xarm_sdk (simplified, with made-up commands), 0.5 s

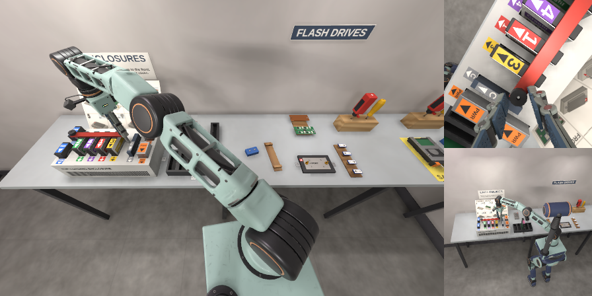R 529 480 193, 0 0 -100, 76 65 0, 36. Base. Head -9 53. Camera -7 123 687, 60 -9 -79, -15 -99 0
arm.set_servo_cartesian([529.3, 480.0, 192.6, -179.9, -0.1, 130.4])
arm.set_gripper_position(220)
base.move(0.0, 0.0, 0.0)
head.move(-8.8, 52.6)

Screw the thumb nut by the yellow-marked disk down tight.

arm.set_servo_cartesian([529.7, 480.7, 192.4, -180.0, -0.2, 195.7])
base.move(0.1, 0.2, 0.0)
